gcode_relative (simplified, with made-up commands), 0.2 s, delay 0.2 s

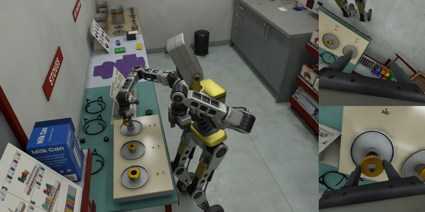R 391 -272 147, 0 0 -100, -17 98 0, 62. L 330 310 490, 0 0 -100, 0 100 0, 110. Base. Camera 750 1030 1285, -33 -72 -61, -88 46 -6

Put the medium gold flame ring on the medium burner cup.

T1 G91 G1 X-4.9 Y0.4 Z-9.9 A0.0 B0.0 C0.0 S51.9
